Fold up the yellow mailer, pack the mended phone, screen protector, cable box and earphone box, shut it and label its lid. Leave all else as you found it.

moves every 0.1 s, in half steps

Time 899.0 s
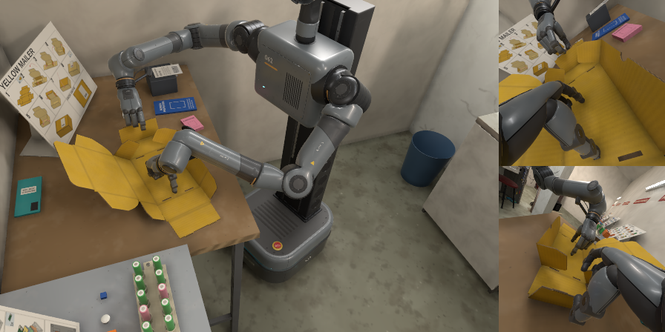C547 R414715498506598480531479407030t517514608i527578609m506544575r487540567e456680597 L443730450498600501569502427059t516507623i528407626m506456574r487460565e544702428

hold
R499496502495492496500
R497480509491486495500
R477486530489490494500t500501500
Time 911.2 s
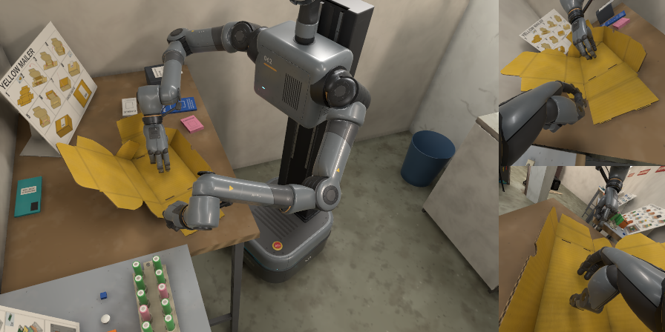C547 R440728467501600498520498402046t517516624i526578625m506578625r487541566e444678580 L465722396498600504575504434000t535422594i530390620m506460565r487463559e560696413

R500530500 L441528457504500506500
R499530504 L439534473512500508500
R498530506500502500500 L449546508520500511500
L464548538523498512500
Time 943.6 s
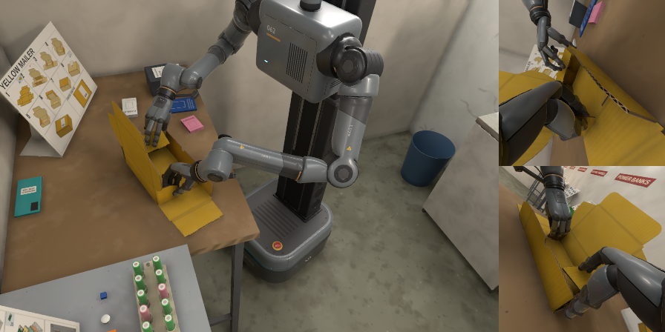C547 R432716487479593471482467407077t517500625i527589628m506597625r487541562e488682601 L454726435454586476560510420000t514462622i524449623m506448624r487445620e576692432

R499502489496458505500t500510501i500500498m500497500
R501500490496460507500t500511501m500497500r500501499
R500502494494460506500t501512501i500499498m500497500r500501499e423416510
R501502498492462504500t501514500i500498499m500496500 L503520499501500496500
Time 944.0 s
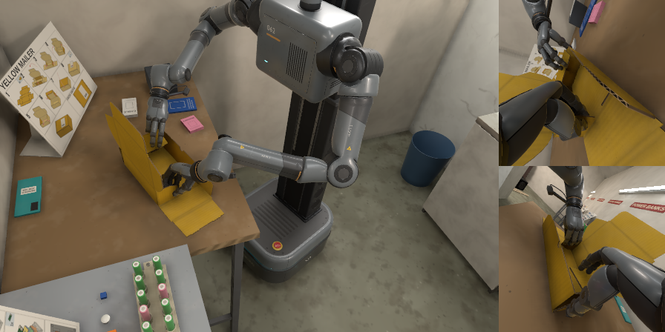C547 R432717486484592463512465407071t516503626i527589626m506593625r487542561e471665606 L454726435454586476560510421000t514462622i524449623m506448624r487446620e576692432

R501500498495464503500t501515500i500496500m500495500r500500499
R503500497497466503500t501515499i500495500m500495499
R504498495497474503500t501515498i500493499m500494499r500500499
R502498494498486499500t501516498i500492499m500495499r500500499
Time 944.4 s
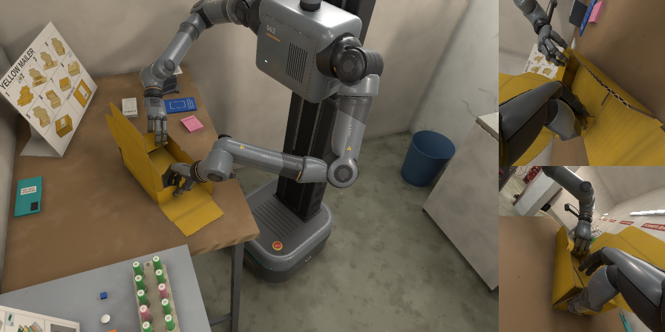C547 R433717487491590458534463413060t517509625i527586626m506587624r487542560e465660604 L454726435455586476560509421000t514462622i524449623m506448624r487446620e576692432

Rt501517497i499491499m500494499 L502520501
Rt501520497i499488499m500492499
Rt501522497i499486499m500492499
Rt501524496i499486498m500491499
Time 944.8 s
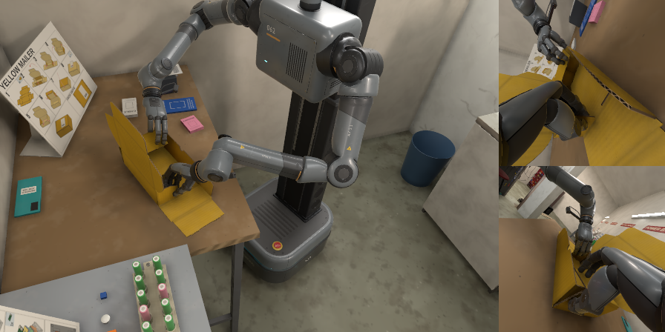C547 R433717487492590458535463414054t516511624i527582625m506581624r487542559e465661603 L454726435455586476560509421000t514462622i524449624m506448624r487446620e576692432

Rm500492499r500501499
Rt502525496
Rt501519497i500492499m500496499 Lt505479492i499513494m500508497r500501500
R494504481509490505500t501513499i500495500m500499500r500499501 L502516501t503490497i500506498m500504499
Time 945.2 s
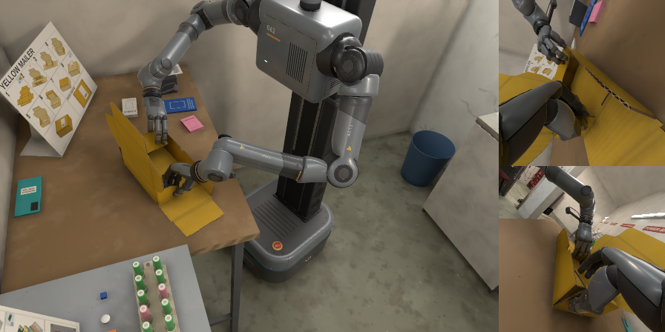C547 R433716487492590457535462414051t516512624i527579624m506580624r487542558e465661603 L454726435455586476560509421000t514462622i524449624m506448624r487446620e576692432

R484506467519478513500t501508499i500498500m500501500r500499502 L502508501t500501500i500499500m500499500r500499500
R486508466526476517500t501507500m500503501r500499503 L500504500
R500512477526480522500m500502500 L500498500t500501499i500499499m500497499r500497500
R504512493520484522500t500507499i500495500m500498500r500500502 L499486502t500501499i500499499m500497500r500497500
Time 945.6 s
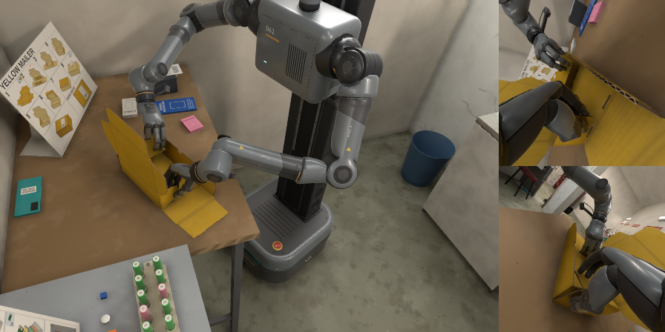C547 R430719482487595471552482416048t517515624i526579624m506581624r487541561e456660595 L454726435456587476561509421002t513465622i524446624m506447624r487445620e576692432

R501508503514486515500t500507499i500494500m500496500 L501474504t500502499i500498499m500496500r500496500
R499510504509486511500t499505499m500497500 L504454508t502510501i501488500m500488500r499491501e500498500
R497512503505486510500 L509434511t503510502i501490501m500493500r500496501
R496514505504488506500t501504500r500499501 L500432525508496488500i501490501m500491501r499493501
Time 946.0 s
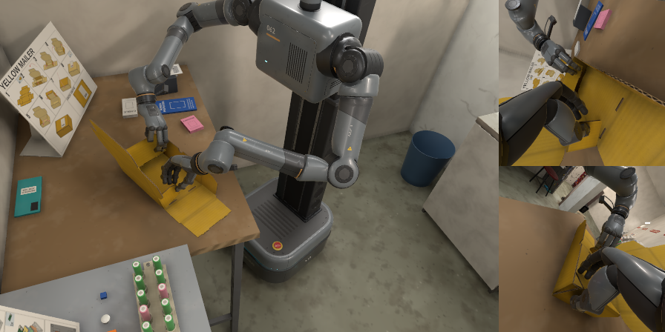C547 R430719482480595476561493421044t516518623i526579625m506578624r487541562e453658592 L455716436456586476560509421020t515473622i525437624m506437624r486438621e576691431

R496516507505488504500 L480442540520488473500t501509501i501491501m500490501r499490500
R494516506 L455470552525484464500t501512500i501487500m500486500r499487500
R496516507504496501500 L438504557527482463500t501512500i501487500m500486500r499489500
L447542543527482463500t500506500m500491500r499490500
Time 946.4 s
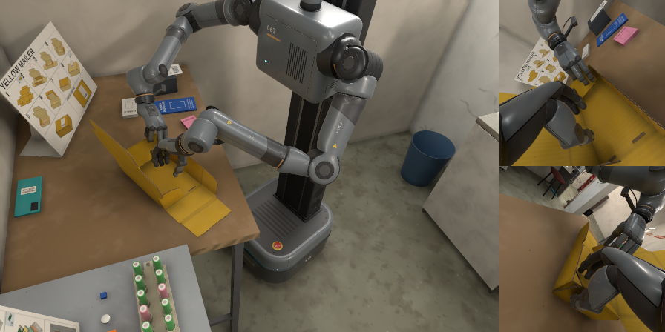C547 R430719482480595475566494425044t517519623i527581625m506578624r487540563e453659591 L448710447479597489570507429046t517486623i526423624m506423624r485425621e558688432

L468574521527482463500t500502500
L486584504519488475500e472488501
L496576499508494490500r500499500e496496494
L501560496
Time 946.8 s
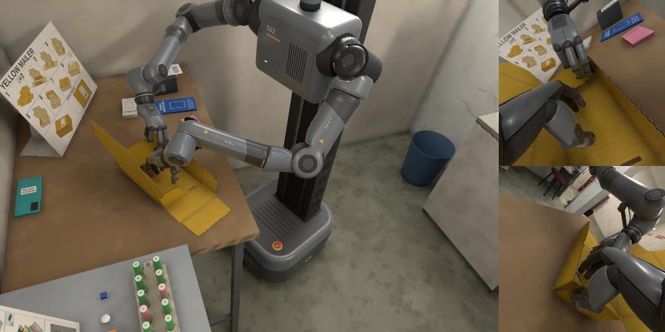C547 R430719482480595476566494425044t517519623i527581625m506578624r487540563e453659591 L445726451499600502577501437052t517488623i527419624m506419625r484419621e550685434

L501544498
L499524497
L501526498
hold
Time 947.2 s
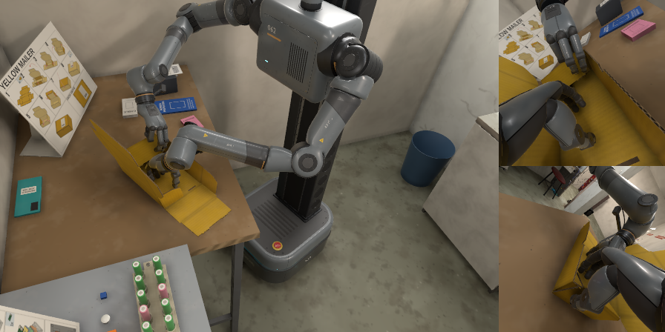C547 R430719482480595476566495425044t517519623i527581625m506578624r487540563e453659591 L445729451499600501578501437054t517489623i527419624m506419624r484419621e550685434

Lt500497501
hold
R494512504498494493500t501500500i500495500m500501500r500500501
R492510504491486482500t500493500i500502500m500507500r500500502 Lt499496501
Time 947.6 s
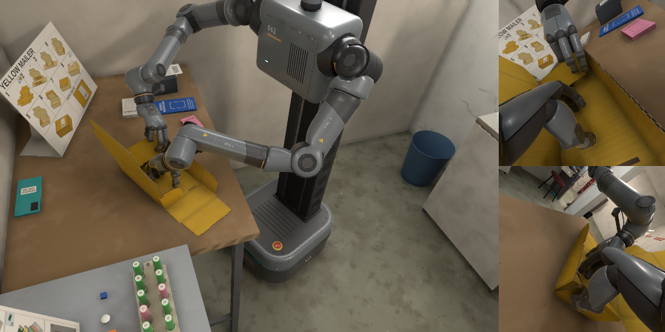C547 R430719483484595473568490427045t517518623i527581625m506579624r487540564e453659591 L445729451500600500578500437053t517489624i527419624m506419624r484419621e550685434

R490506503486482478500t500486500i501508500m500511501r500500503
R489498501484480478500t500486500i501509500m500511501
R491494497482480477500i501508500 Lt499497500
R491494495483482475500t500496500r500500501 Lt500495500i500502500m500501500
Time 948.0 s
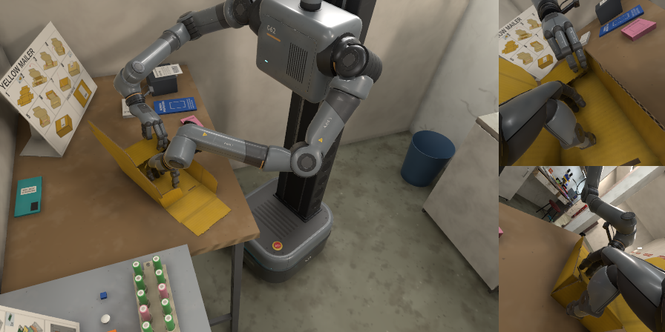C547 R429719483502592462574473438069t517504624i528591625m506590625r487540566e453664587 L444729451500600500578500437054t517490624i527419624m506419625r484419621e550685434

R488498492493488478500i500502500 Lt500492499i500505500m500502500
R482504485505494485500 L504526495t500490499
R480508483511498487500 Lt500491499
R480510483512500489500i500498500 Lt500492500i500501500
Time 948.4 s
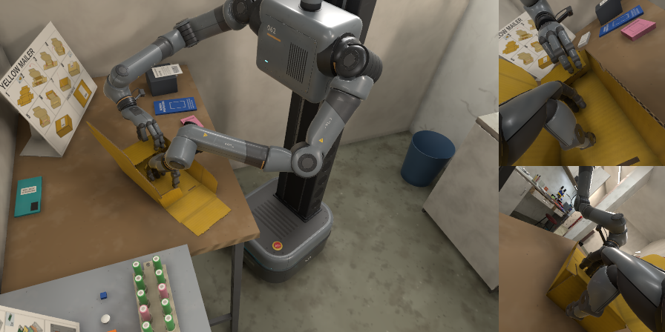C547 R427719480518591463572462442073t517503624i528594625m506591625r487540567e450667579 L445729451500600500578501437051t517489623i526422624m506420624r484419621e550685434

R484512486511502491500 Lt500494500i500499500m500501500
R487514489509502492500i500497500 Lt500495500
R491518495i500497500 Lt500496500i500498500m500499500
R493520496t500501500i500498500 Lt500497500
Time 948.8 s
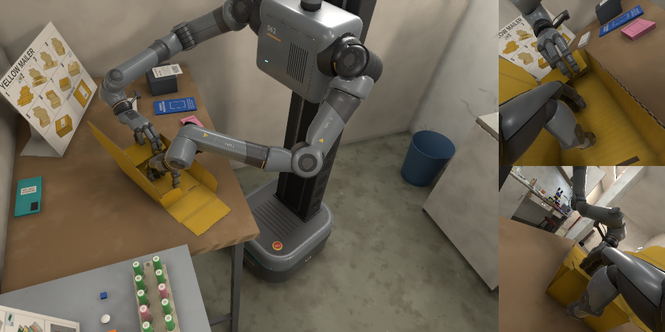C547 R425720479522592467571462440073t517503624i528593624m506592625r487541566e449668573 L445729451499600500578501437051t517488623i526422624m506420624r484419621e550685434

R500522494504500501500t500504501i500497501m500498500r500500499
R503524491506502502500t500508501i500496501m500496500r500500498e499498497 Lt500498500
R503526491510502508500r500500498 L499524497
R500524494515502511500t500504500
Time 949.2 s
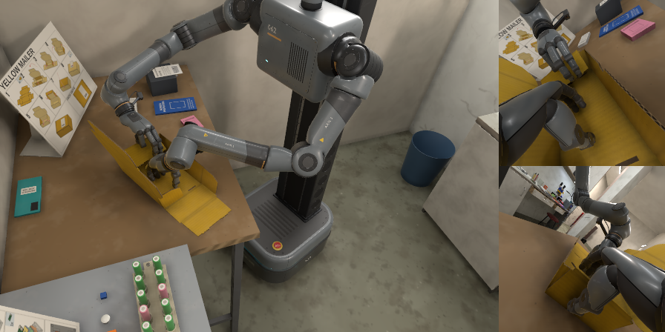C547 R426722478516594470572468439063t517510624i528591625m506588625r487542560e448667573 L445729451499600500578501437051t517489623i526422624m506420624r484419621e550685435

R496522499518502515500t500502500i500497500m500498500 Li500498500
R494520500520504517500t500502499
R493520502521504518500i500496500 Lt500498501
R490522505523502520500
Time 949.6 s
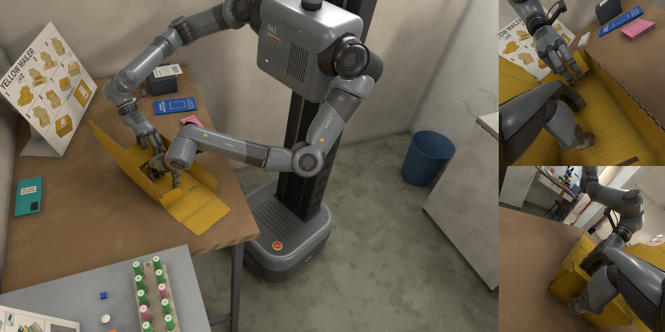C547 R426722478504598482574485434063t517512624i528594624m506590624r487541563e447664575 L445729451499600500578501437052t516489623i527420624m506420624r484419621e550685435

R489522509521502520500
R486522510520504517500 Lt500499500
R487512508513502511500t500501500i499492501m500496500
Rt500502500i499491501m500496499
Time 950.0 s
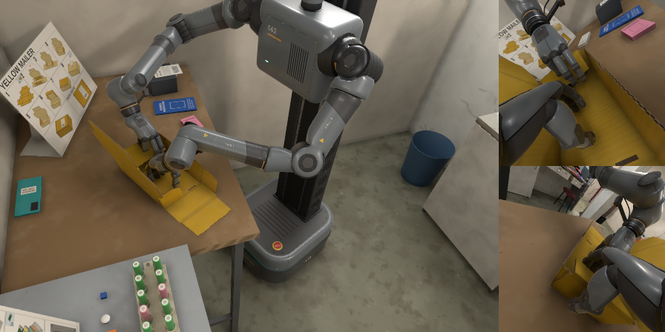C547 R425723478493599492574499433063t517512624i528595624m506589625r487541561e445661574 L445729451499600500578501437051t517487623i527420624m506419624r484419621e550685435

Rt500503500i499490501m500496499r500500501 Lt499500501
Rt500504500i499490501m500496500
Rt500504500i499490501m500496500r500499500
Rt500504500i499490501m500495500r500499500
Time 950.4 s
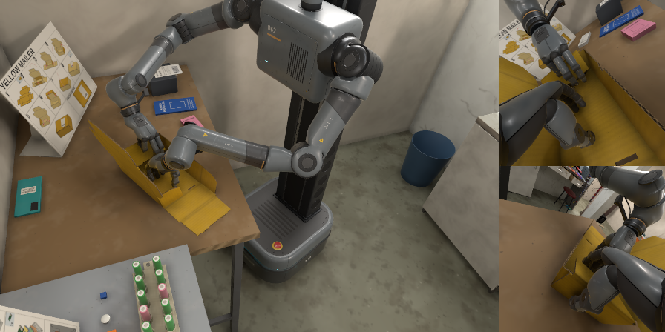C547 R425724478493599492574500432057t517517624i528594624m506587624r487541561e445661574 L445729451499600500578501437051t517486623i527420624m506419624r484419621e550685435

Rt500504500i499489501r500500499
Rt500504500 L501524496t499504501i500497500m500498500r500498500
R489508507t500505499i499489501m500495499 L501508496t499507501i500495500m500496500r500496500
Rt501506499i499488501 L503488497t499506500i500498500m500498500r500498500
Rt501513498i499482500m500489499 L504458495503494503500t499512499i501494500m500494500r499494500
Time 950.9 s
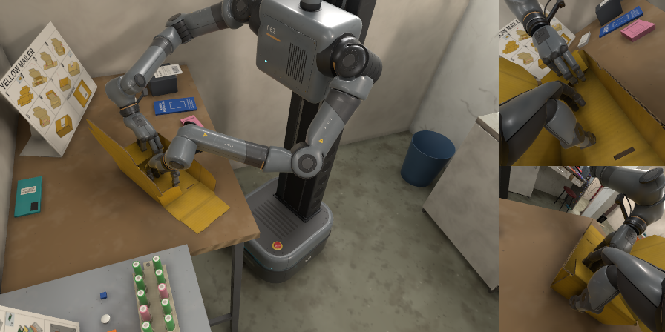C547 R424724479493600493574500432054t516516623i528590624m506584624r487541560e445661575 L445728451500600501578500437058t516491624i527416624m506416624r484416621e550685434

R499506502t502517497i499485500 L505432497503486505500t500512499i501490500m500489500r499490500
R502506501t502519496r500500499 L508438496501470504500t501514500i501485500m500485500r499485500
Rt503521496i499487500 L505458497499456504500t501509500m500489500
R502504501t503522496m500494499 L503468499498450506500
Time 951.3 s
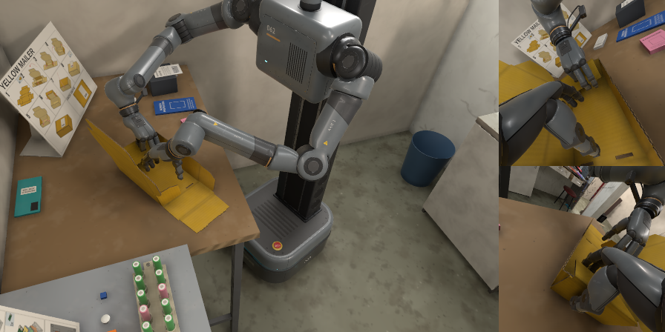C547 R424724479493600493573501432051t516516623i527587624m506580624r487541559e445661574 L446716450497600501589503455088t517506624i528402625m506402625r483402621e555688434

Rt503523496i499486500 L504470501500450506500
Rt504524495m500493499r500501499 L508470501500450506500
L511472498498448506500e516512510
Rt504526494i499485499 L516474497499448504500e515510507
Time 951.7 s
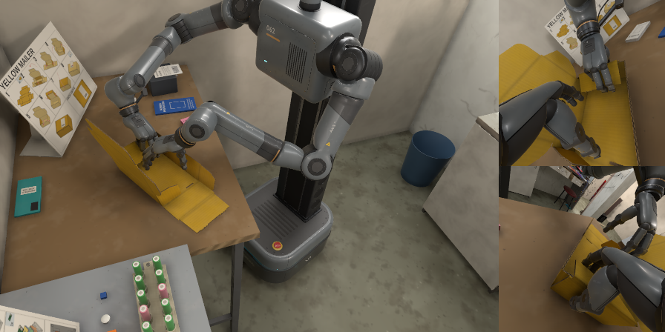C547 R424724479493600493573501432050t516516623i527586624m506579624r487542558e445661574 L448709449492600498599508493089t517506623i528400624m506400625r483400621e559692439

Rt504527494m500493498r500500499 L518478496499450504500e513514519
R502504501498500499500t504528493i499484499m500492498 L523486493499450504500e514510513
Rt504529493 L528492493499450504500e515508507
Rt505530492i499484499 L529500491499450504500e513512517
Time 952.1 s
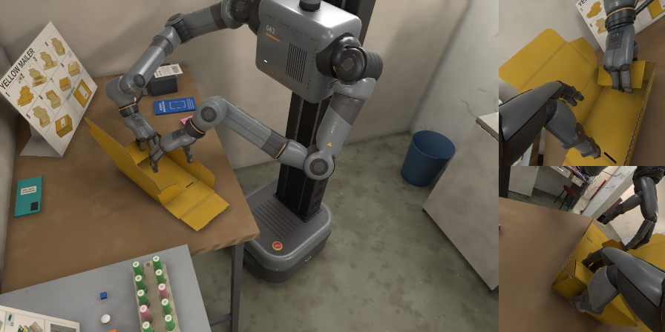C547 R424724479493600493573501432048t516517623i527585624m506578624r487542558e445661574 L453705448490599494594511531090t517506623i528400624m506400625r483400621e563694441

L527508490499448504500e509510516
L525514489499448504500e506504506
R502504501 L523522489499450504500e501500498
L520524490499450504500e494498498
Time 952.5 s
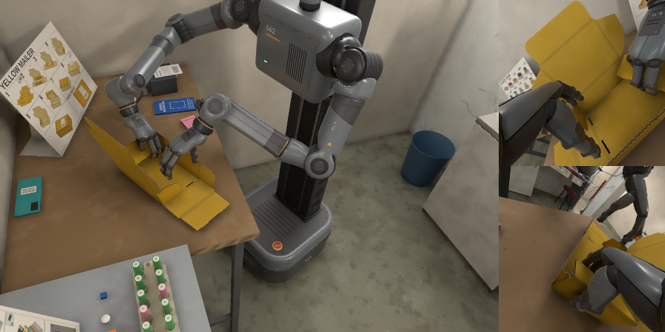C547 R424724479493600493573501432048t516517623i527585624m506577623r487542558e445661575 L458708445489599489575515564090t517506623i528400624m506400625r483400621e564695443

L518522489499452504500e490502511
Rm500493499r500501499 L511514493499468504500
hold
L500502500
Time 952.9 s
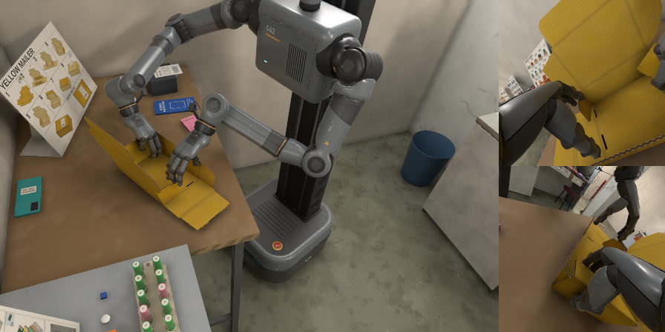C547 R424724479493600493573501432047t516517623i527585624m506577623r486543557e445661575 L461711444489598486557518580090t517506623i528400624m506400625r483400621e563696445

hold
hold
hold
L502500501
L502498501
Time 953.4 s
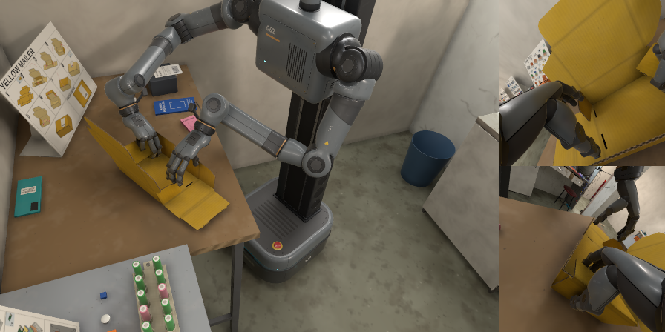C547 R424724479493600493573501432047t516517623i527585624m506577624r486543557e445661575 L461711444490598486557518580090t517506623i528400624m506400625r483400621e563696445

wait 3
Lt500501500i500499500
Lt500507498i501491497m500495498r500498499
Lt500517493i502481490m500486494r499490496
Lt500525486i502479488m500476488r498480491
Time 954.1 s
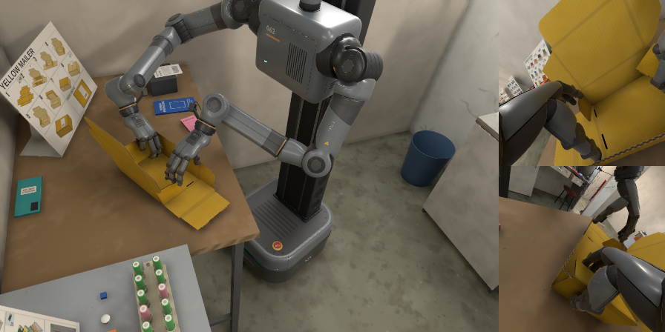C547 R424724479493600493573501432047t516517623i527585624m506577624r486543557e445661575 L461710444490598486557518580096t517513622i529391621m506395622r482397620e563696445

Lt500524485i502482488m500475486r498477488
Li502487490m500484490
Rt507529493 L502502501501500498500t499512490m500492494r499490493
Lt499505494r499493495
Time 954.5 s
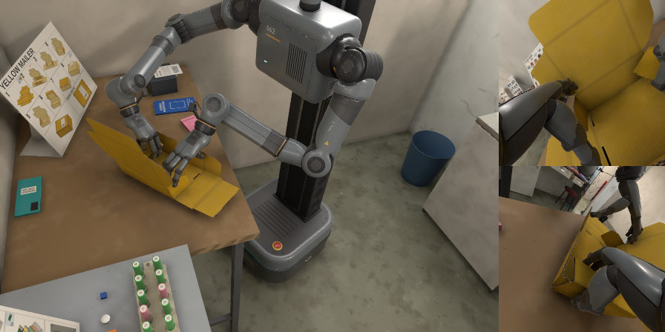C547 R424724479493600493574501433045t515519623i527584624m506577624r486543557e445661575 L461710444490598486557517580096t518534610i532371607m506371609r480374608e563696445

Lt499505493m500497498
Rt508526494m499494499
Lt499506493
Lt499507493
Rt504515497i500492500m500497499 L500498500t499498503i499505505m500504504r501506505
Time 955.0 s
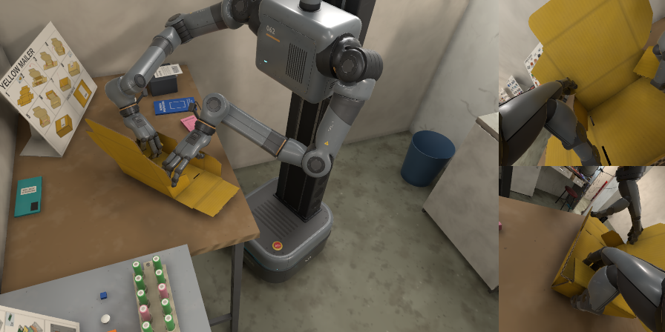C547 R424724479493599493574501433045t515518623i527584624m506577624r486543557e445661575 L461711444490599486557517580096t518533609i532370606m506370608r480369604e563696446

Rt500501500i500499500m500499500 L500496500t499496505i499510509m500510509r501512509
Rt500499500i500501500m500501500 L500494500i499511509m500510509r501508506
Rt500499500i500501500m500502500 L500494500t500494504i499507505m500505504r501505504
L500492500t500496503i500502501r500503502
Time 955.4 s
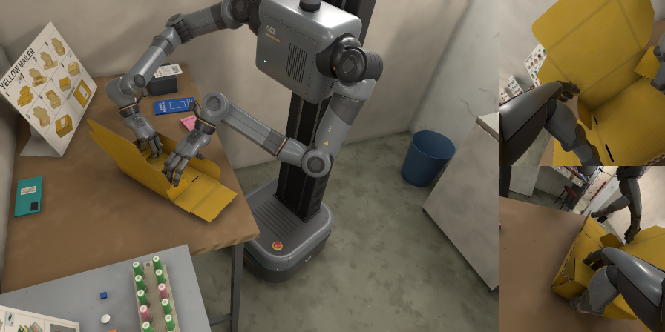C547 R424725479493600493574501432052t515514623i527587624m506578624r486543557e445661575 L461710444491599486557517580096t517529614i531381616m506379617r481379612e562696446

Rt500501500i500501500m500501500 L498490499t500493504i500505502m500503500r500502502
Rt501494500i501506501m500507501r500499502 L498490499t500503498i500501500m500502501
Rt502491500i501507501m500510501r500498507 L500490500t499500500m500500501
Rt503491500i501506500r500498506 L500492500t499495502i500503501m500502500
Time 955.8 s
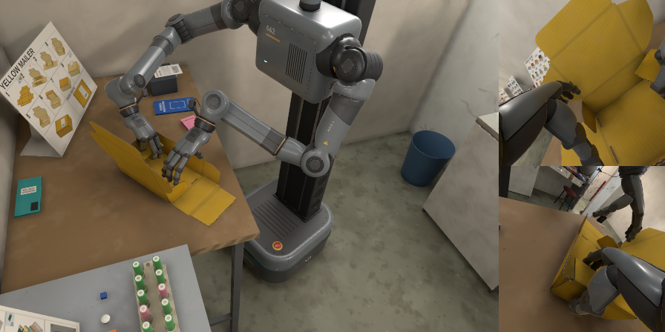C547 R424724479493599493574500432064t515509623i528593624m506585624r487542558e445661575 L461707444490599486557517580096t517527615i530383616m506381617r481381614e562696446

Rt501497500i500499500m500502500r500498510 Lt500486507i500508504m500504501
Ri500496500r500499509 Lt500486506i500509504m500505501
Rt500502500i499495500r500500510 Lt501505497i501495498m500498500
Ri500495500r500500508 Lt500510495i501492497m500497500r500501500
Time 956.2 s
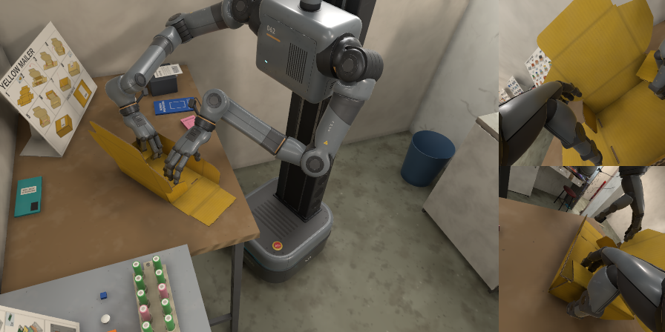C547 R424724479493599492574500432067t517506623i528591624m506587624r487540565e445661575 L461707444490599486557517580096t517515621i530389619m506384618r481381614e561696446

Rr500500507
Lm500499500
Lr500499500
hold
Rr500501504
L496502499
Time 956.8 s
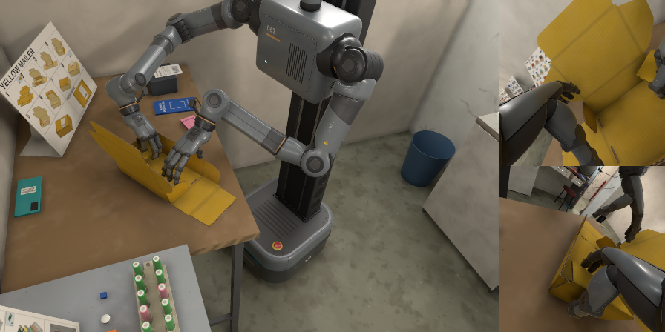C547 R424723479492599492574500432064t517507623i527588624m506587624r487540568e445661575 L461707444490599486557517580096t517525616i530382616m506381618r481381614e561696446

Rr500500503
hold
Rr500500502 L498500499
Lt500503499i500498498m500498498r500498498
L499508508500496500500t500507495i501492494m500492494r499493494
Rr500500502 L502514518500490500500t500510492i501490492m500490492
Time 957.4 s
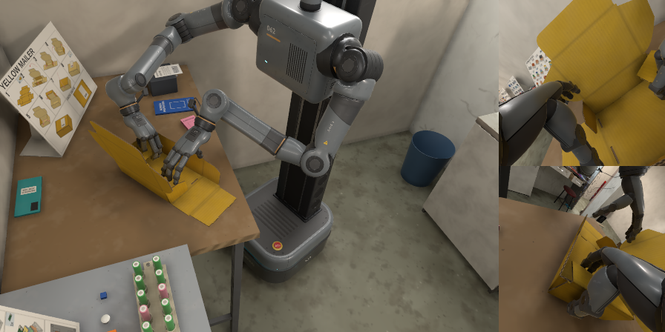C547 R424723479492599492574500432064t517507623i527587624m506587624r487540567e445661575 L461707444490599486556517581096t516528615i531379614m506378615r480378612e561696446

L504518520500490500500r499493494
L504518520500490500500t501503496
Rr500500502 L504520520501488498500
L504518520501488498500r500499499
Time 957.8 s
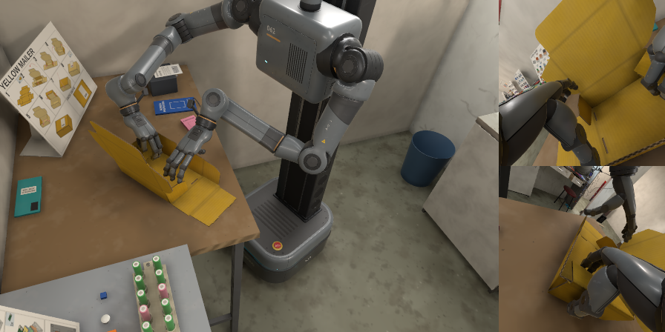C547 R424724479492599492574500432064t517507623i527587624m506587624r487540567e445661575 L463711448491599485550517585096t517535608i532372608m506371609r480372606e560697450

L501526515t500500499
L500532506503498499500
L500530500
Rr500499502 L498520499t500498501i500503502m500502502r500502502
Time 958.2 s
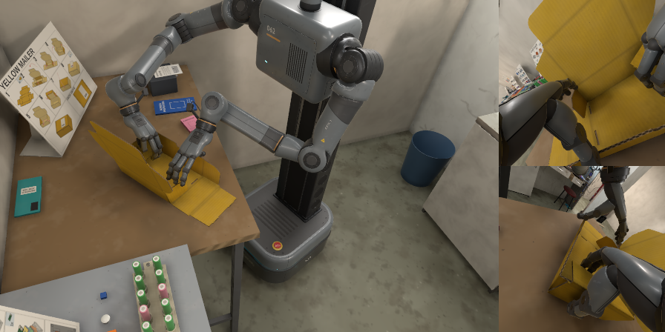C547 R424724479493599492574500432064t517507623i527587624m506587624r487540567e445661575 L463717451493599486547516587096t517534608i532372608m506371609r480371605e561698452

Lt500498502m500501501r500503503
L499508497503500499500t500494504i500504502m500502500r501505505
L499506497t500487508i500507504m500504501
Rr500500501 L499504497498500499500t499483510i500508504m500505502r500504503
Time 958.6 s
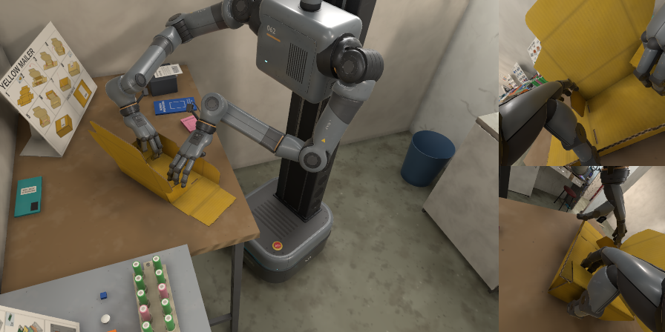C547 R424724479493599492574500432064t517507623i527587624m506587624r487540567e445661575 L463717451493599488547513587096t517534609i531376610m506373610r480375609e561698453

L497502495t499481511i500509505m500505503r500503502
L497502495i500506503m500504502r500503502
L499502496t500485506i500506503m500504502r500503502e501496490
R500506500 Lt500490504i500504502m500503502
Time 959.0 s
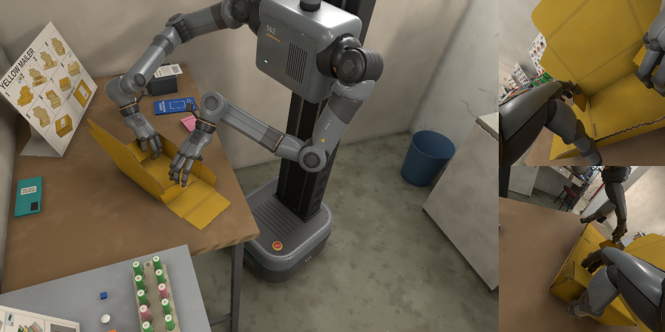C547 R424724479493599492574500432064t517507623i527587624m506587624r487540566e445661575 L463716451494599488547514587096t516516619i530386616m506379613r481379613e561697452

L499502496t500488505i500504502m500503502r500502501
Rr500500502 Lt500495502i501501501m500501501
L499500496t500501500m500501502r500503502
L499498497i501500501m500501502r500503502
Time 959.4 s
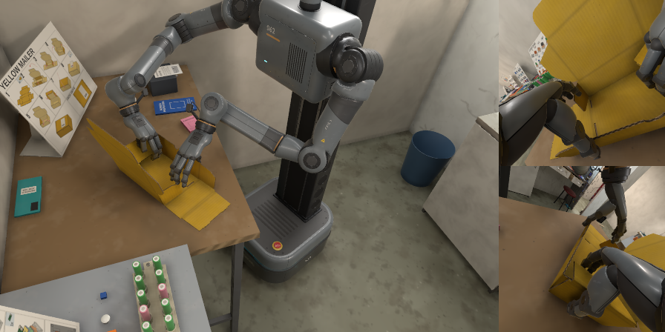C547 R424724479493599492573500432064t517507623i527587624m506587624r487540566e445661575 L463717450494599487547514587096t516508623i530389618m506382615r481382614e561697451

L499498497t500502499i500504504m500506505r500504503
Lt500497499m500506504r501508505
Rr500500503 Lt501494500i500506503m500506504
L500500500503500499500t500493501i500505502m500505502
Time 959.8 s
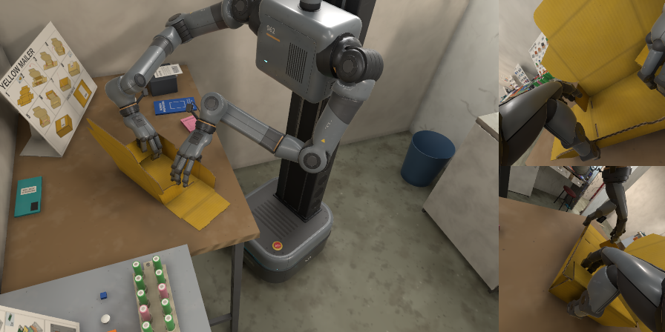C547 R424724479493599492573500432064t517507623i527587624m506587624r487540566e445661575 L463716450493599487547514587096t516508622i529392621m506387620r481388618e561697451

L500502500t500494501i500504501r500503502
Rr500500502 L498504499503500499500t500494501i500503501
Lt500490503i500507503m500508504r501506501
Rr500500501 Lt500494503i500505503
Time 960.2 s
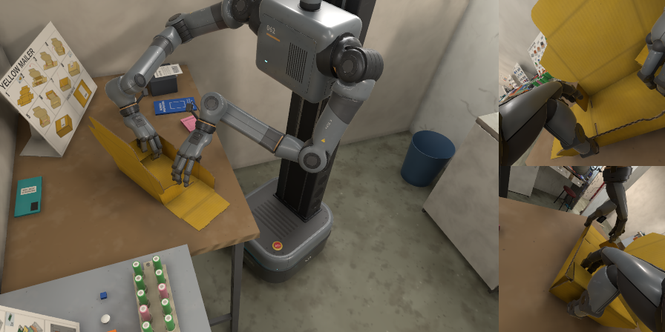C547 R424724479493599492573500432064t517507623i527587624m506587624r487540568e445661575 L463716450494599488547513587090t517501624i529398624m506391622r482393621e561697452

Lt500500502i500501502m500504503r500504500
Lt500498500i500504501m500508501r500504500
Lt500500499i500504500m500506500r501508500
R500502500499500497500t500498500i500501500m500502500 L498500499497500501500t501500500i500499499m500504500
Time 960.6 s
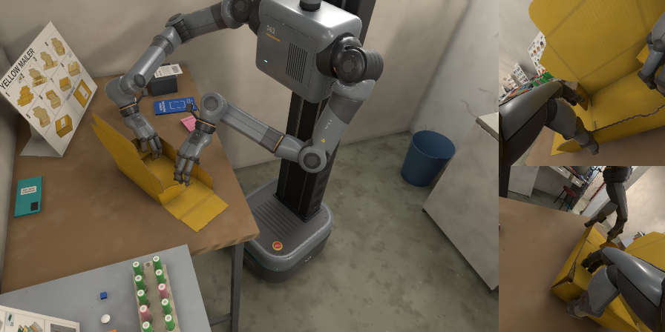C547 R424724479493599493573500432064t517507623i527587624m506587624r487540568e445661575 L463716450494599488547513587083t516501625i528404626m506399625r483399621e561697452

R501492503489496488500r500501500 L497496497490502505500t500507498i501489496m500496499r500499499
R503482505481492476500t500497500 L496492494484504509500t501514496i502483494m500488497r499487497
R500480506474492470500 L493494496487504508500t500522491i502480491m500484494r498480494
R496482505471494467500t500502501i500499500m500498500 L493498496494504504500t500506498i501494498m500500501r500497501
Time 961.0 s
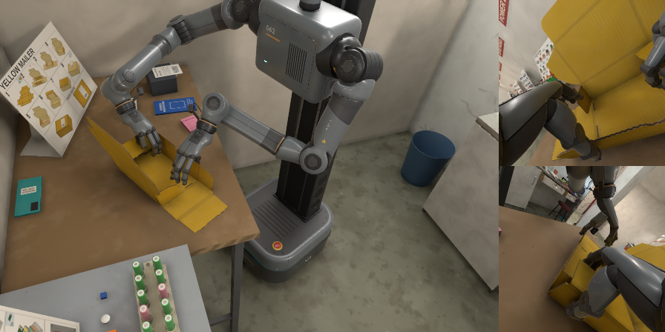C547 R425721480508598480575481436069t517503623i527588624m506589624r487541567e447663575 L462715449489597480548523585096t517514621i529394623m506390621r482391618e562697450

R494486506471494467500r500499500 L495502496500504500500t500503499i501495498m500500502r500499501
R491488508474496470500t500502500i500496500m500497500 L496504494503504499500t500503498i501494496m500497499r500496499
R489492507477496475500t500507501r500500499 L494504494503504499500t500512495i501488492m500488493r499488493
R491494508482496479500t501519499i499490500m500492499r500500497e499510478 L496504494503504499500t500503499i501494497m500497499r500497499
